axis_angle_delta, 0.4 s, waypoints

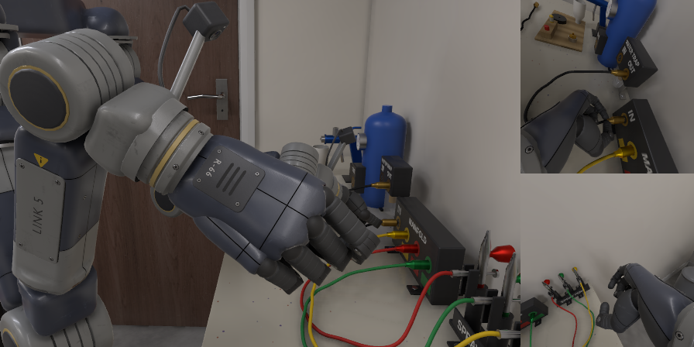R 481 -352 1021, 52 48 -71, 68 -73 0, 16, tips 17 25 106, 17 69 107, 6 43 74, -10 40 66, -21 40 59. L 643 69 848, 81 -15 -57, 4 -95 31, 0, tips 17 -40 106, 18 -58 108, 7 -45 63, -10 -42 56, -22 -41 51. Base. Camera 434 -664 1179, -3 96 -29, 100 4 0

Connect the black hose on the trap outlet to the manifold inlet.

right position: 0.1 0.0 -0.1; rotation: -0.69 0.72 0.00 0.1; gripper: 1.7; thumb: 0.0 0.0 0.0; index: 0.0 0.0 0.0; middle: 0.0 0.0 -0.1; ring: 0.0 0.0 -0.1; little: 0.0 0.0 0.0
left position: 0.9 -0.1 0.2; rotation: -0.20 -0.90 -0.40 0.4; gripper: 0.0; thumb: 0.6 -2.8 -2.5; index: 0.7 3.0 -2.5; middle: 0.0 0.0 0.0; ring: -0.1 0.0 0.0; little: 0.0 0.0 0.0
base: 0.0 0.0 0.0
